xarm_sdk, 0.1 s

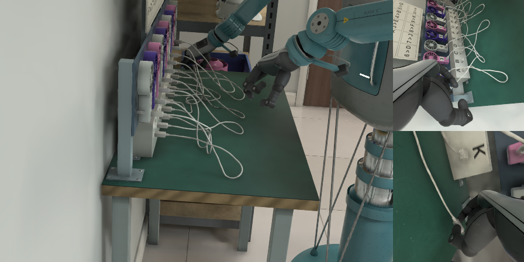R 389 -651 16, -2 -48 -88, 100 -4 0, 0, tips 18 36 106, 19 57 107, 6 44 68. L 498 191 201, 48 12 -87, -22 97 1, 18, tips 17 -24 106, 17 -70 108, 7 -44 75. Base. Camera 940 1234 605, -27 -88 -39, -96 27 6
right.set_servo_cartesian([389.1, -651.1, 15.9, 180.0, 29.0, 87.5])
right.set_gripper_position(0)
right.move_thumb(17.9, 35.9, 106.0)
right.move_index(18.7, 56.6, 107.3)
right.move_middle(6.3, 43.7, 68.2)
left.set_servo_cartesian([498.1, 191.2, 200.7, 179.5, 29.7, -167.3])
left.set_gripper_position(157)
left.move_thumb(17.4, -24.2, 106.5)
left.move_index(17.3, -70.0, 107.7)
left.move_middle(6.5, -43.8, 74.7)
base.move(0.0, 0.0, 0.0)

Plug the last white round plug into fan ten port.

right.set_servo_cartesian([378.2, -668.6, 24.0, 180.0, 28.9, 85.9])
right.set_gripper_position(1)
right.move_thumb(19.0, 46.4, 100.0)
right.move_index(20.8, 46.0, 101.3)
right.move_middle(6.3, 43.7, 65.2)
left.set_servo_cartesian([498.1, 191.2, 200.6, 179.5, 29.7, -167.3])
left.set_gripper_position(155)
left.move_thumb(17.3, -24.0, 106.5)
left.move_index(17.3, -69.9, 107.6)
left.move_middle(6.5, -43.8, 74.8)
